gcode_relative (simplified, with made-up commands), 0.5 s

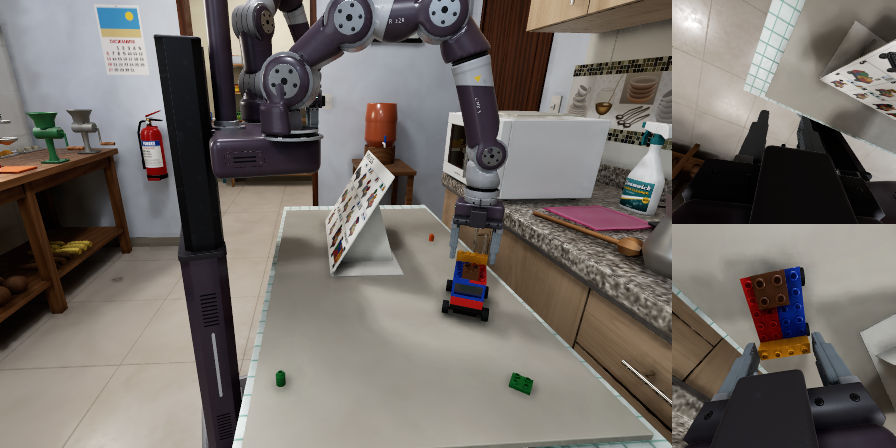R 417 -373 927, 0 0 -100, -75 66 0, 72. L 266 361 1139, 0 0 -100, -2 -100 0, 40. Base. Camera -119 -949 1262, 32 88 -34, 94 -34 1

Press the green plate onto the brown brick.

T1 G91 G1 X-2.1 Y-5.5 Z23.3 A0.0 B0.0 C0.5 S71.6
